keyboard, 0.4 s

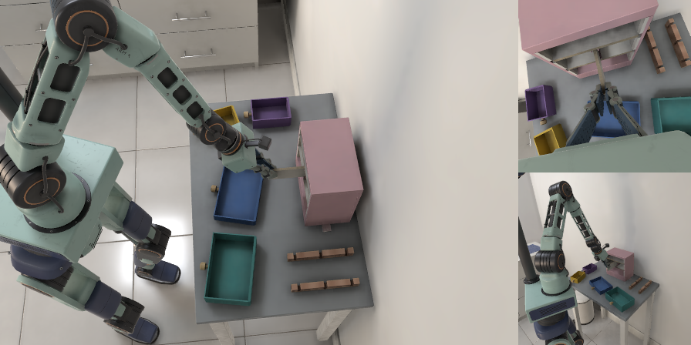R 14 1136 567, 49 87 4, 9 0 -100, 5. Base. Camera 2073, -1 90 44, 100 1 0

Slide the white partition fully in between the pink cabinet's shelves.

> d47 w4 x5
